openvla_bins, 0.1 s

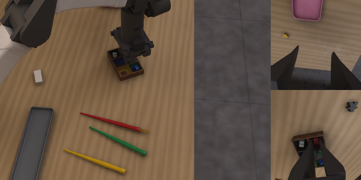R -28 -116 1160, -2 60 80, 92 -31 26, 16. L 21 -370 1247, -3 62 79, 18 -77 61, 75. Camera 1683, 2 -60 -80

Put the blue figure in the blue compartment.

128 124 123 128 125 124 55 128 128 128 128 128 128 255
